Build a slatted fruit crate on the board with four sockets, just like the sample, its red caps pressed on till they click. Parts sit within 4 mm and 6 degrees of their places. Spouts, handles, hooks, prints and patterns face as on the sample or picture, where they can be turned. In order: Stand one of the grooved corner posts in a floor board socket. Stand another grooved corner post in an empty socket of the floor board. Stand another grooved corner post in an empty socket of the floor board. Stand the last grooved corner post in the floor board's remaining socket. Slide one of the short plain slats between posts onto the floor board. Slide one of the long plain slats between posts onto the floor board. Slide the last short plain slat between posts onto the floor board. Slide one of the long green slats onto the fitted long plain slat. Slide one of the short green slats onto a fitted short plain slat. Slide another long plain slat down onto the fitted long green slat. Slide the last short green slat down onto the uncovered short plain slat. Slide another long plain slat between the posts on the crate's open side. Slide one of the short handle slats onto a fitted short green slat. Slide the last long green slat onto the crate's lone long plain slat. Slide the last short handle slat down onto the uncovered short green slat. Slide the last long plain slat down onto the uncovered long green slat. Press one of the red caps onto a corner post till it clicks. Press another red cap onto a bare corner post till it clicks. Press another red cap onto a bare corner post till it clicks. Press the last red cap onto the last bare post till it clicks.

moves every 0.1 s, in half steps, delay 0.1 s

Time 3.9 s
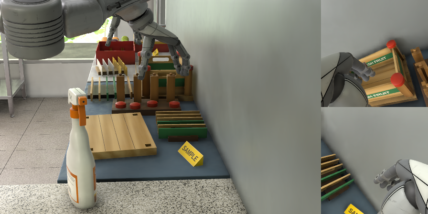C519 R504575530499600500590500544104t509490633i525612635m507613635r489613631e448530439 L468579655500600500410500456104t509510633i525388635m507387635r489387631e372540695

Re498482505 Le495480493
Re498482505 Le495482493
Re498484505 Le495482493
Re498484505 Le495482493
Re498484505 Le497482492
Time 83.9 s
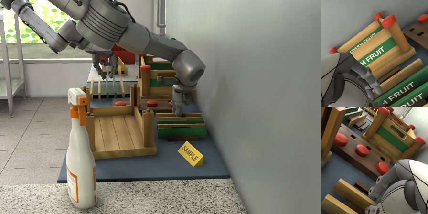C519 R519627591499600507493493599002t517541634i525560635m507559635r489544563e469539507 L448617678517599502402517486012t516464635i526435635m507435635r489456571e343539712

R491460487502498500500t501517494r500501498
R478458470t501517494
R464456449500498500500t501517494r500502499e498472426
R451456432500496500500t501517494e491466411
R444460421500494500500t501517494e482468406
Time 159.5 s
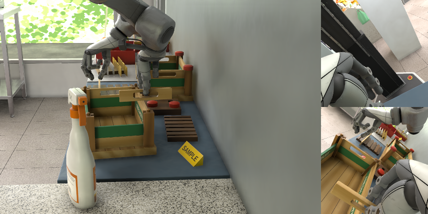C519 R489591541500600507484493598002t517541634i526559635m508559635r489546560e453501449 L447601618491600498598510519013t516464634i525435635m507435635r489457571e437511680

R423496441500492502500t501518493 L495518608502502498500
R438498453t501518493 L497518610502504498500
R460508469500496502500t501518493e485486487 L497518610
R479518486t501518493 L497518610500504498500
R492516497t501518493 L497518608
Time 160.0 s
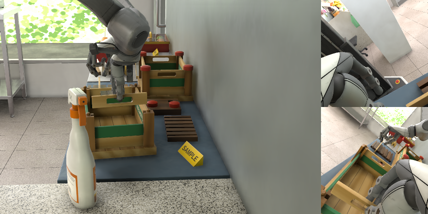C519 R476593530499600508479492598002t517541634i526559635m508559635r489546560e445495441 L447606646492600498598509517013t516464634i525435635m507435635r489457571e427509694

R496506500t501518493 L497516608
Rt501518493 L495516608502502498500
Rt501518493 L495518606502504498500
Rt501518493 L496526594
Rt501518493 L498534574
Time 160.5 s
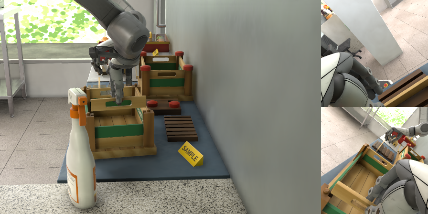C519 R475594530498600507479493598002t517541634i526559635m508559635r489546560e445496441 L447611674492600498599508515013t516464634i525435635m507435635r489457571e419509702

Rt501518493 L496536544
Rt501518493 L499532518
Rt501518493 L498520504
Rt501518493
Rt501518493
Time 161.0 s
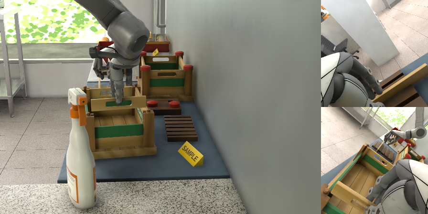C519 R475594530498600507479493598002t517541634i526559635m508559635r489546560e445496441 L446618680492600498599508515013t516464634i525435635m507435635r489457571e418514701

Rt501518493
Rt501518493
Rt501518493
Rt501518493 L500498498
R498498502t501518493
Rt501518493
Rt501518493 L498500500
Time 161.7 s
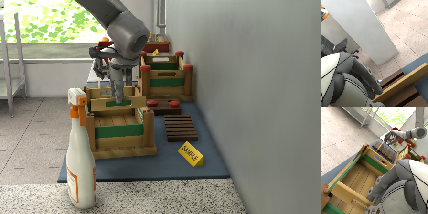C519 R475594530498600507479493598002t517541634i526559635m508559635r489546560e445496441 L447618680492600499599508515013t516464634i525435635m507435635r489457571e418513701

Rt501518493
Rt501518493
R498498500500500502500t501518493
R500498500497502508500t501518493
R500500500499502512500t501518493
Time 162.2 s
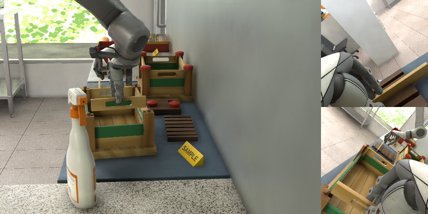C519 R475594530497600507479493598002t517541634i526559635m508559635r489546560e446496442 L447618680493600499599508515013t516464634i525435635m507435635r489457571e418514701

R498504502499502510500t501518493
R498510502499502508500t501518493
R500512500497500508500t501518493
R500514502t501518493
R502512504500500498500t501518493
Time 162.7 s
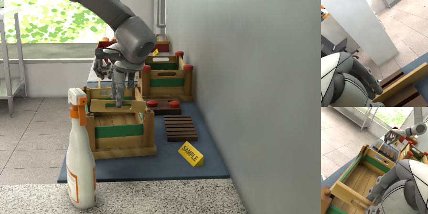C519 R476597530488599506481492598002t517541634i526559635m508559635r489546560e448500444 L447618680493600499599508515013t516464634i525435635m507435635r489457571e418514701

R500510502503500492500t501518493
R496508502503500490500t501518494
R494506502501500490500t501518494
R494506498501500492500t501518493
R496506496t501518493
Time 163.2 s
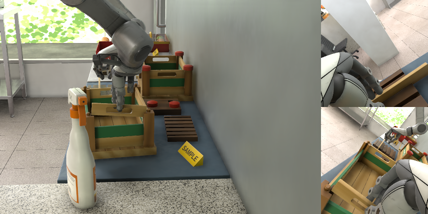C519 R476599530495600507481492598002t517541634i526559635m508559635r489546560e447500443 L447618680493600499599508515013t516464634i525435635m507435635r489457571e418514701

R496506496502500496500t501518493
R496506498502500496500t501518493
R496504502500500496500t501518493
R494504505t501518493
R496500504500500498500t501518493
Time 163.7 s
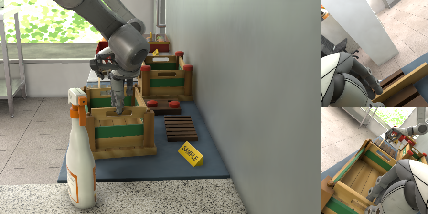C519 R475601530498600508481492598002t517541634i526559635m508559635r489546560e446501443 L447618680493600499599508515013t516464634i525435635m507435635r489457571e418514701

Rt501518493
Rt501518493
Rt501518493
R496506500t501518493 L490500499
R496520500t501518493 L474504496
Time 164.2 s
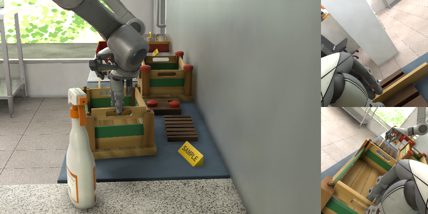C519 R475602530498600508480492598002t517541634i526559635m508559635r489546560e446502443 L446618680493600499599508515013t516464634i525435635m507435635r489457571e418514701

R496526500502500498500t501518493 L464514495500502498500
R496522500t501518493 L462524497
R496512502t500509497i499495498m499496498 L472532498
R498502502t500499500i500499500m500499500 L484536499
Ri500501500m500501500 L496530500
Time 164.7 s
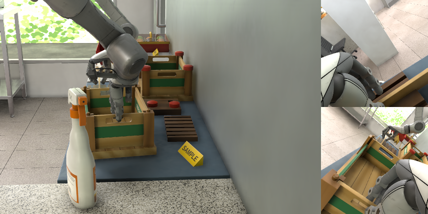C519 R475606530499600509480491598003t517540634i526559636m507560635r489546560e446505443 L439625679493600499599507514013t516464634i525435635m507435635r489457571e415517702

Ri500501500 L498520500
Rt500500499i500501500m500501500 L498510500
R498498500t500499500i500502500m500502500 L498504500
R498488500t499497500i500504500m500504500 L498502500t500497500i500503500m500503500
R498472500 Lt501496500i500505500m500505500
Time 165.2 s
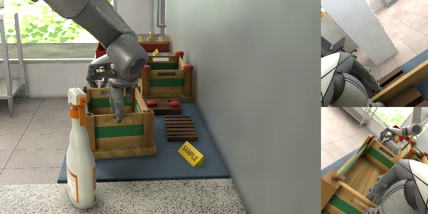C519 R475605530499600509480491598008t516538634i526562636m508563635r489546560e446504443 L439629678493600499599507514012t516464634i525436635m507436635r489457571e415520701

R502462502i500503500r500499504 Lt501496500i500505500
R510460505498502500500r500499506 Lt501496500i500505500m500505500
R531468511498508500500t500498500i499503500m499503500r500499506 Lt500501500i500505500m500505500
R556480521496514500500t499494500i499506500m499507500r500499506e530496523 Lt500499500i500501500m500501500
R578492527496518500500t499491500i500509500m500509500r500498505 L498492502t501491497i499503498m499502498r500500499
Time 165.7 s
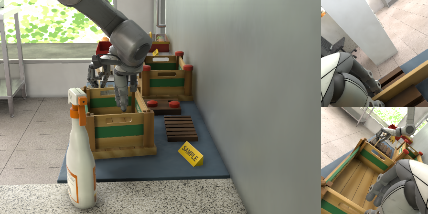C519 R482598532499600508486492599018t516534634i526568636m507568635r489545567e448500444 L439628678493600499599507514005t516463635i526442636m507442636r489457571e415520701

R592500530494522500500t498490500i500511500m500511500 L500480502t502482494i498505497m499504497r500500497
R596504532494524500500t498489500i500511500m500511500 L500466500t502480493i498508497m499508496e505474508
R596506532494524500500t498490500i500510500m500510500r500500501 L498460500t502482494i498509497r500500497e507470509
R590506528494522498500 L496448498t501483494i498510496r500500497
R582504525494520498500 L496430496t501483494r500500497
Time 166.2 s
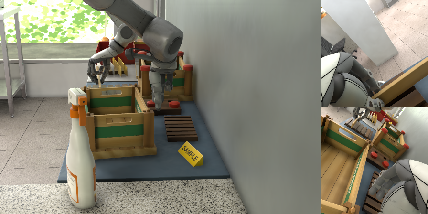C519 R507599540499600502506498600049t513518634i526584636m507584635r489543571e459506455 L439620678494600499599507514002t517459634i525441636m507441635r489456567e415512704

R566504522496516498500 L499414486t501483494r500500497
R545502516498512498500 L502404472t501483494r500499497
R523500508498508498500 L506408448500498502500t501483494r500499497
R508498501 L508426424t501483494r500499497
R500500500 L510450402t501483494r500499498
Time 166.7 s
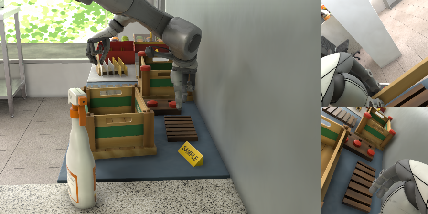C519 R518600543500600500515500599051t513517634i526584636m507584635r489543571e463508461 L441599671494600499599506515002t517459634i525441635m507441635r489456563e415500708

L513476393t501483494
L515492389500498502500t501483494r500498499
L515496389t501483494
L513494389498498500500t501483494
L511494391t500483494e549518436
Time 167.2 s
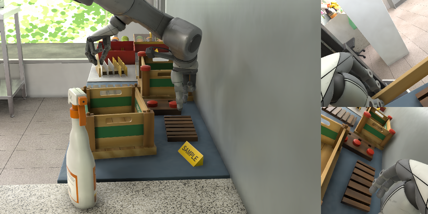C519 R518600543500600500515500599051t513517634i526584636m507584635r489543571e463509461 L445595639493600500598507516002t517459634i525441635m507441635r489453560e429502694

L511494391498498498500t500483494e550518430
L513496389t500483494e546516428
L513496391498498500500t500483494
L513494391498498500500t500483494
L513494391t500483494
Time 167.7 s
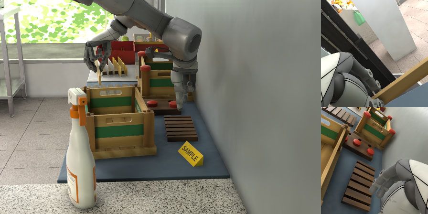C519 R518600543500600500515500599051t513517634i526584636m507584635r489543571e463509461 L449594610493600499598507517002t517459634i525441635m507441635r489453560e441507675

L513494391498498498500t500483494
L513494391t500483494
L513494391500498498500t500483494
L513494391t500483494
L513494391498498498500t500483494
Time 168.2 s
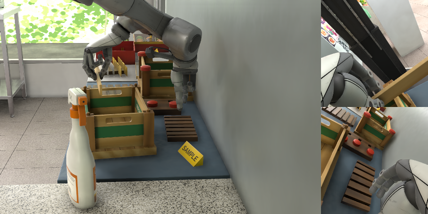C519 R518600543500600500515500599051t513517634i526584636m507584635r489543571e463509461 L453593580493600500598507519002t517459634i525441635m507441635r489453560e448511650

L510496401t499483494
L509496416498498498500t499483494
L507502440t499483494
L503514468t499483494
L499516488t499483494
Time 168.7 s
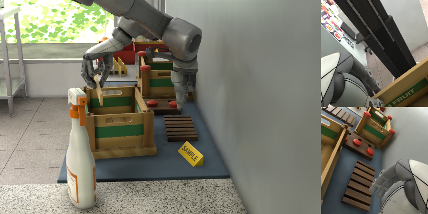C519 R518600543500600500515500599051t513517634i526584636m507584635r489543571e463509461 L456594560493600499598507520002t517459634i525441635m507441635r489453560e449514631

L498508500t499483494
Lt499483494
Lt499483494i499509497
Lt499483494
Lt499483494
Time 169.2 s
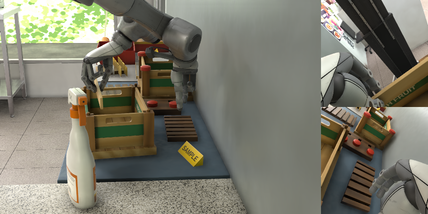C519 R518600543500600500515500599051t513517634i526584636m507584635r489543571e463509461 L456595560494600499598506520002t517459634i526441636m507441635r489453560e449515631

Lt499483494
R496496502 L496498504t499483494
Lt498483494
Lt498483494
Lt498483494
Lt498483494
L496498502t498483494
L486498501502500502500t498483494
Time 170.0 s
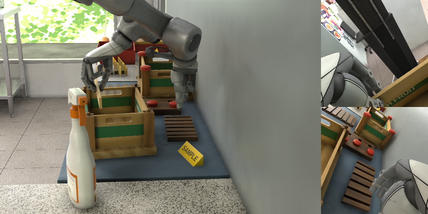C519 R518600543500600500515500599051t513517634i526584636m507584635r489543571e463508461 L456595560494600499598506520002t517460634i526441636m507441635r489453560e449515631

L474496498t498483494
L464496495504500502500t498483494
L460498495504500504500t498483494
L468502497t498483494
L480508498502498502500t498483494
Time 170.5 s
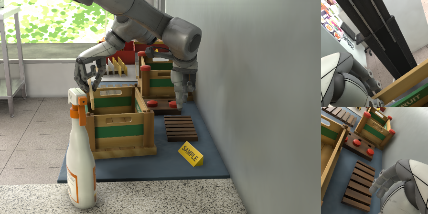C519 R518600543500600500515500599051t513517634i526584636m507584635r489543571e463508461 L449595559491600501598508520002t517460634i526441636m507441635r489453560e448516631

L490512499t498483494
L494514500502500500500t498483494
L496512498t498483494
L496510496498500500500t498483494
L496508498496500500500t498483494
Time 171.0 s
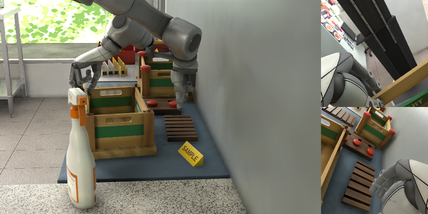C519 R518600543500600500515500599051t513517634i526584636m507584635r489543571e463508461 L447598558490600503597509521002t517460634i526441636m507441635r489453560e447518629

L496508502494500498500t498483493
L498506504494500498500t498483494
L500506504t498483494
L502504502496500500500t498483494
L502504502t498483493
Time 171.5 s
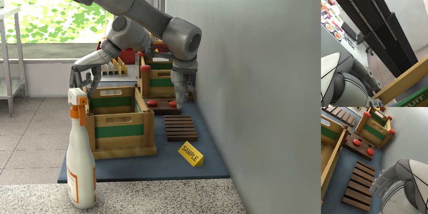C519 R518600543500600500515500599051t513517634i526584636m507584635r489543571e463508461 L448600558491600499598509520002t517460634i526441636m507441635r489453560e447519631

L498506504t498483493
L494506503498500498500t498483494
L494502503t498483494
Lt498483494
L496498502t498483494
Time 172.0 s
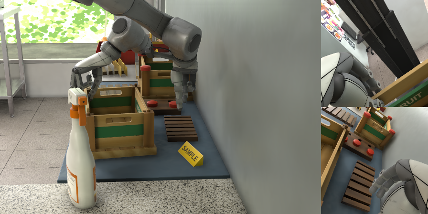C519 R518600543500600500515500599051t513517634i526584636m507584635r489543571e463508461 L448602559492600497598508520002t517460634i526441636m507441635r489453560e447521632

Lt498483494
L496500502t498483494
L498512502500500502500t498483494
L498524502t498483494
L498524502t498483494
L498516502t498487495i498507497m500506497
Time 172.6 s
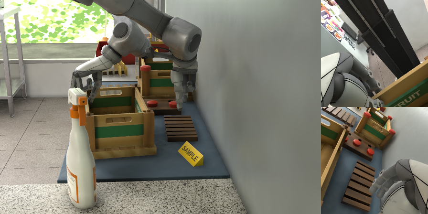C519 R518600543500600500515500599051t513517634i526584636m507584635r489543571e463508461 L448606558491600497597510520002t517460634i526442636m507441635r489453560e445523630

Lt499496499i499502499m500502499
Lt500501500i500499500m500499500
hold
Li500499500m500499500
Lt500501500i500499500m500499500
L496494502t500503500i500497500m500497500
